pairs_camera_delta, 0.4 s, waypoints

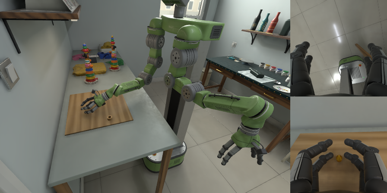R -417 81 944, -86 50 -5, -36 -53 77, 25, tips 18 -21 146, 18 21 146, -18 21 146, -18 -21 147. L 410 272 598, 4 91 41, -100 3 3, 126, tips 18 74 147, 18 -74 147, -18 -74 147, -18 74 147. Base. Camera 664, 4 -83 -56

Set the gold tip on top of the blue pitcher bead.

R: position x=+0 y=+14 z=+9 rotation rx=+0.0 ry=-0.1 rz=+0.0 grip=-18 thumb thumb_x=+0 thumb_y=+9 thumb_z=+0 index index_x=+0 index_y=-8 index_z=+0 middle middle_x=+0 middle_y=-7 middle_z=+0 ring ring_x=+0 ring_y=+7 ring_z=+0 | L: position x=+0 y=+0 z=+0 rotation rx=-0.1 ry=+0.0 rz=+0.0 | base forward=+0 left=+0 turn_left=+0.0
